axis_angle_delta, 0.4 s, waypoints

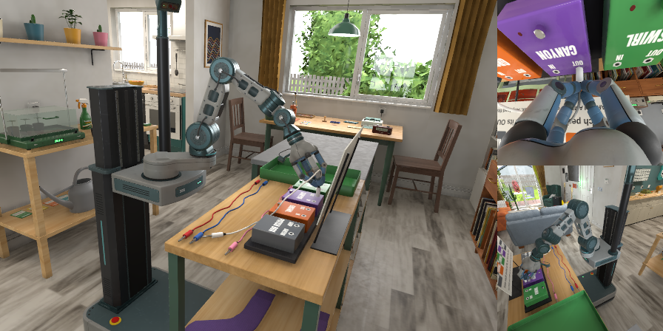R 654 150 122, 61 -10 -79, 67 60 44, 3, tips 0 -10 159, 13 0 159, 0 13 159, -16 0 160. Base. Camera 899 -948 517, -41 86 -31, 89 45 6

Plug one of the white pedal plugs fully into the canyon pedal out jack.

position: 0.1 -0.1 -0.2; rotation: -0.86 0.13 -0.49 0.2; gripper: 0.2; thumb: 0.0 -0.1 -0.2; index: -0.4 0.0 -0.2; middle: 0.0 -0.3 -0.1; ring: 0.6 0.0 -0.3
base: 0.0 0.0 -0.1
